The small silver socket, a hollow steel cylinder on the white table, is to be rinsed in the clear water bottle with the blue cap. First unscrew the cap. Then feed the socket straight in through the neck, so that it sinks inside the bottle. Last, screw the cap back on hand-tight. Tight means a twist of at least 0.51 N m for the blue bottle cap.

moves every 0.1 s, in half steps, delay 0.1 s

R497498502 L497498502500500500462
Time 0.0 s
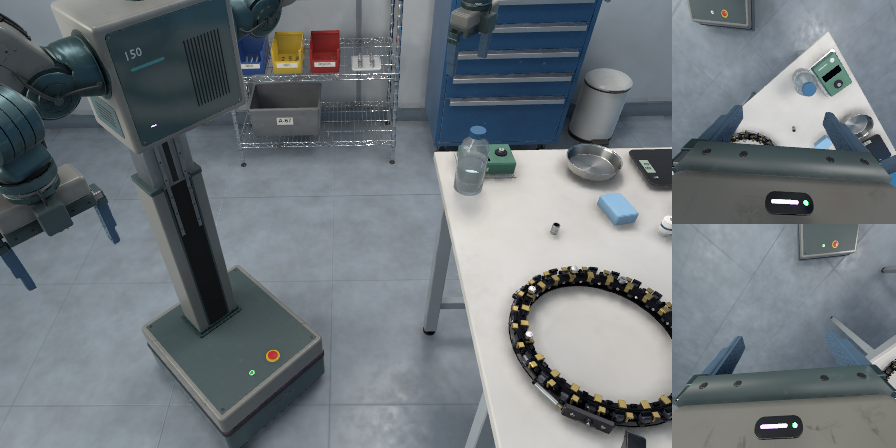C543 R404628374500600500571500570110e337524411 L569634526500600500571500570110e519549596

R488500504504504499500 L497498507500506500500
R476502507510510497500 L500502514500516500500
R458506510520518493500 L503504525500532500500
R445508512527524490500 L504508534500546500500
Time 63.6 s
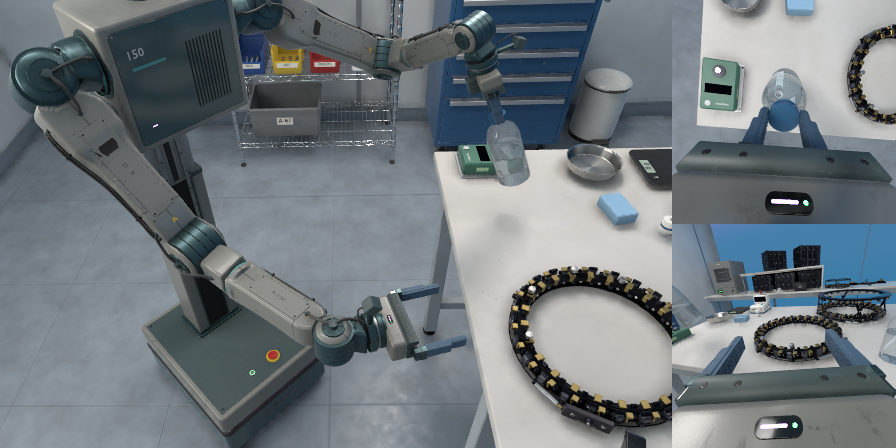C543 R546690396597500525525500403110e421686438 L590665522536593492503490401040e527658590

L475540589510494532500
L480556554508496539500
L484566529508498539500
L487572512504500534500
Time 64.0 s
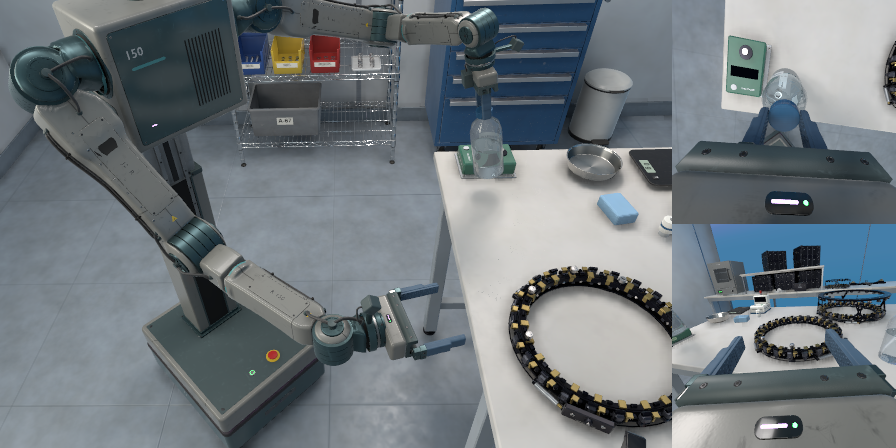C543 R546689396597500525525500403110e421686437 L586673536518598498507496400040e525644607

L488572504503500528500
L490560503502500520500
L490542503503500515500
L491522501501500509500
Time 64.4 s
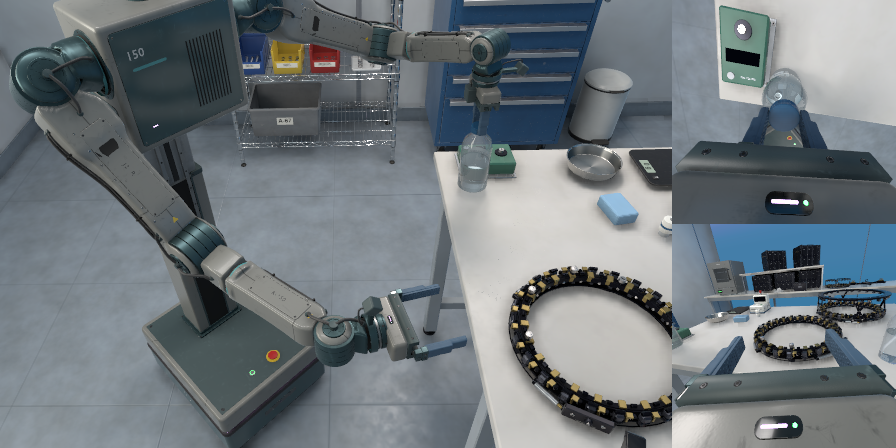C543 R546690396597500525525500403110e421686437 L585685536502600500508499400040e524653601

hold
hold
hold
hold
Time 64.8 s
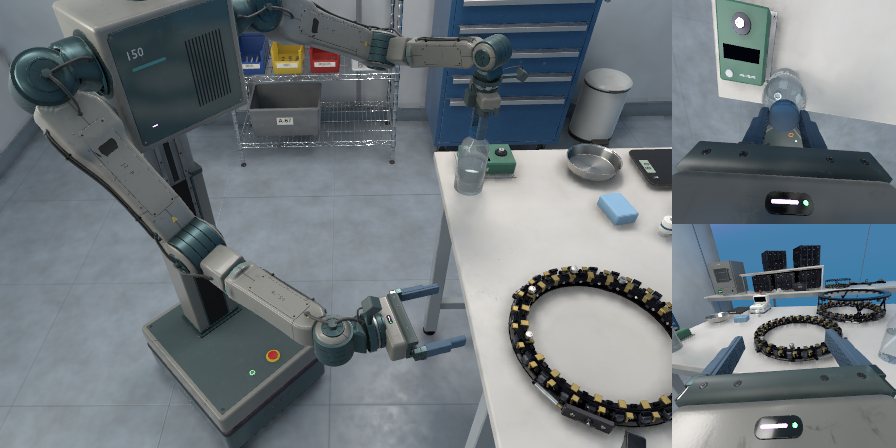C543 R546690396597500525525500403110e421686438 L585687536500600500508500400040e524656599

hold
hold
hold
R498498497
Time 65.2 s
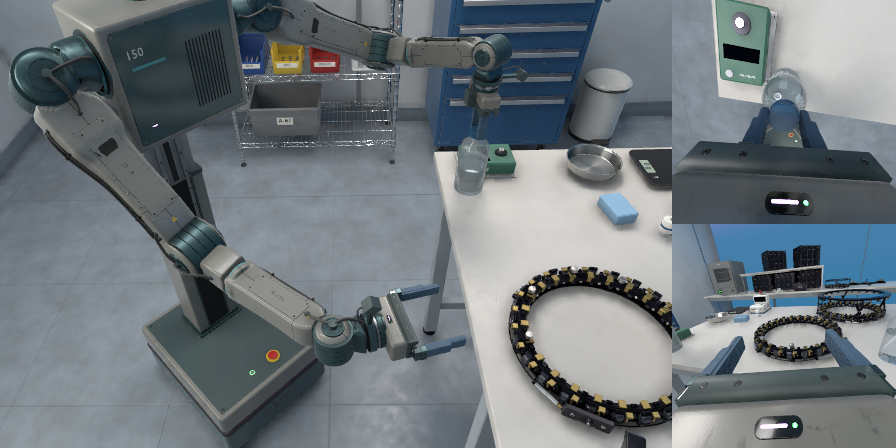C543 R546690396597500525525500403110e421686437 L585687536500600500508500400040e524656599

hold
hold
hold
hold
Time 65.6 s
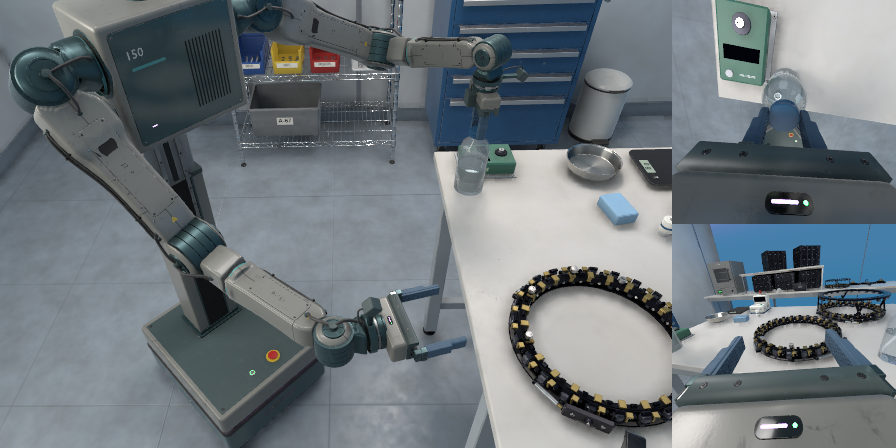C543 R546690395597500525525500403110e421686437 L585687536500600500508500400040e524656599

R496496501 L496498501500500500526
hold
hold
hold
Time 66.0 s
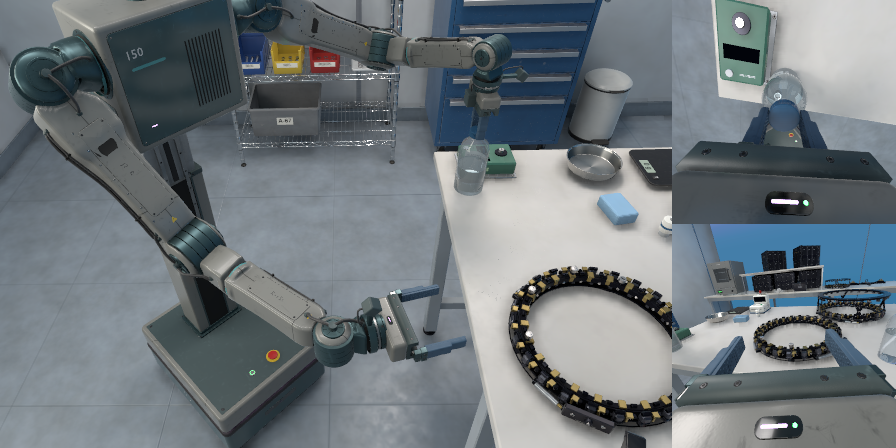C543 R546690395597500525525500403110e421686437 L585687536500600500507500400044e524656599

hold
hold
L497492500
L497482500499500498500
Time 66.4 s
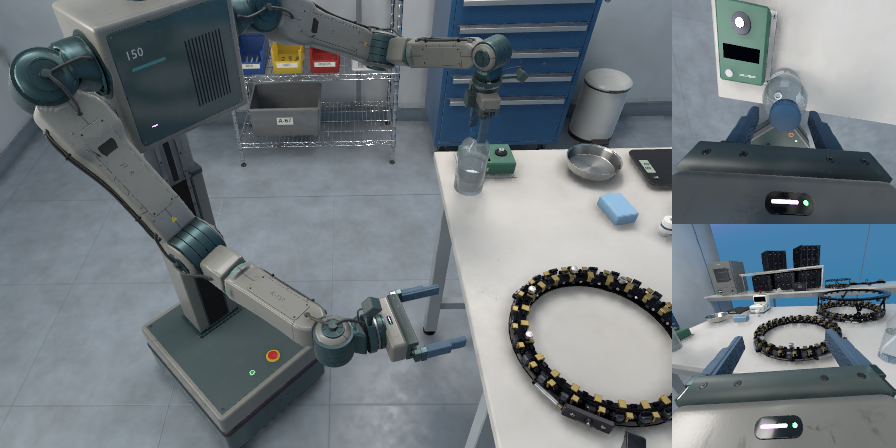C543 R546690395597500525525500403110e421686437 L585687536500600500508500400066e524656599

L497466500499500496500
L497448502500500493500
L497432502499500491500
L497416502497500490500
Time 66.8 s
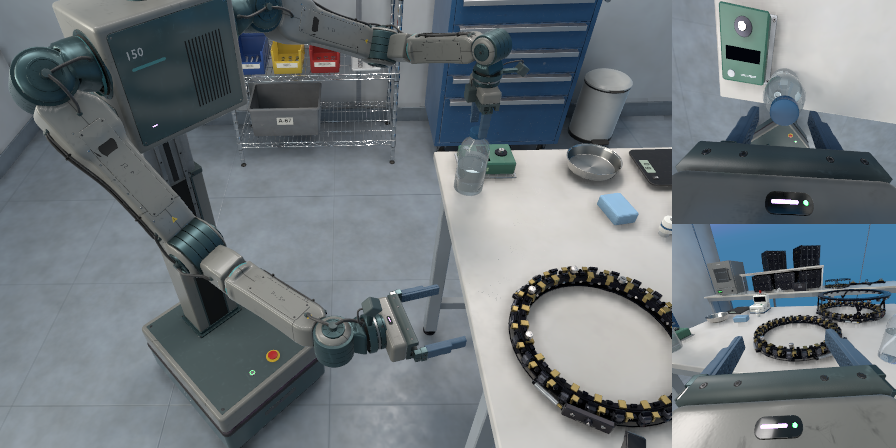C543 R546690395597500525525500403110e421686437 L585682536502600500507500400066e524654599

L496410501497500490500
L496414501499500488500
L496428501
L496446501500500493500
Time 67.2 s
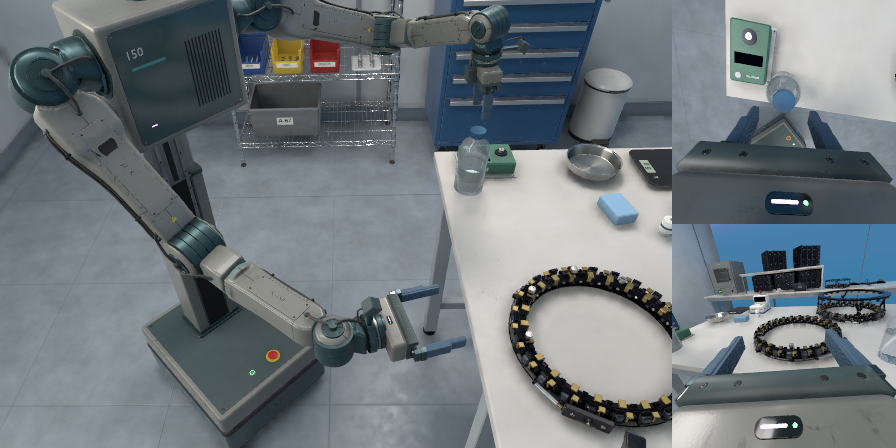C543 R546690395597500525525500403110e421686437 L585669536508600499507498400066e527647602

L497462500
L497476500
hold
hold
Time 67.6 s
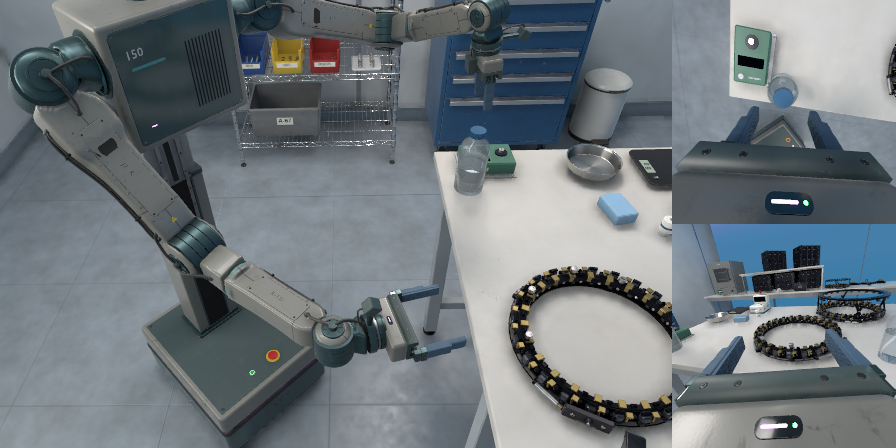C543 R546690395597500525525500403110e421686437 L585664536510599499507498400066e528644603

hold
hold
hold
hold
